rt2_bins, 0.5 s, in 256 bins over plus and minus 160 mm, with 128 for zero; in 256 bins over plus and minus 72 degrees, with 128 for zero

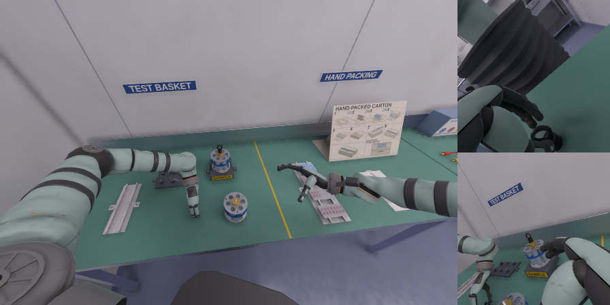R 440 -83 223, -45 82 -34, 88 48 0, 81, tips 12 -24 95, 18 103 95, 3 104 97. L 358 238 34, -12 -8 -99, 82 56 -14, 26, tips 13 -20 104, 20 -59 105, 6 -59 106. Base. Camera 110 21 640, 70 19 -69, 25 -97 -2

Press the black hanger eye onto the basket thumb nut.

0 128 128 128 128 128 128 0 128 128 128 128 128 128 128 128 128 128 128 128 128 128 128 230 127 121 129 128 136 129 128 137 128 128 128 128
